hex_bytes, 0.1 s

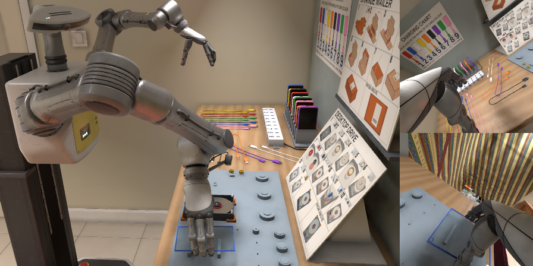R 5 607 783, 8 100 -2, -4 -2 -100, 97, tips 9 -7 134, 25 106 135, 6 106 135, -11 107 131. L -18 326 1559, 0 100 0, -100 0 9, 104, tips 9 10 133, 25 -112 135, 6 -113 135, -11 -113 131. Base. Camera 662, -1 38 92, 100 2 0

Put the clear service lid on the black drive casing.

80D7947C68008008003348008008008008008008008008008008008008048027FE800800800000800800800800800800800800800800800800800800800
